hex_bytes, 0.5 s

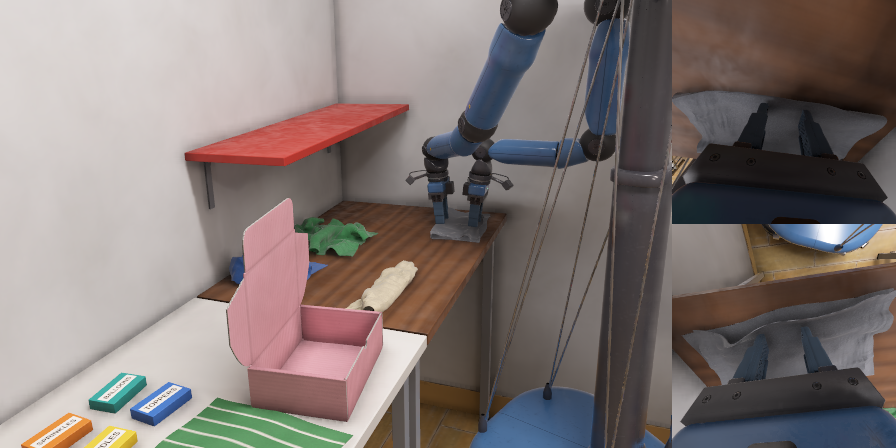R 404 617 1891, -10 99 4, -37 0 -93, 47. L 308 617 1930, 9 99 -4, 37 0 93, 44. Base. Camera 642, -1 31 95, 100 5 0

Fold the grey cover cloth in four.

8098028937FF8007F587E80D7FC88D8117F77EB87A800800800
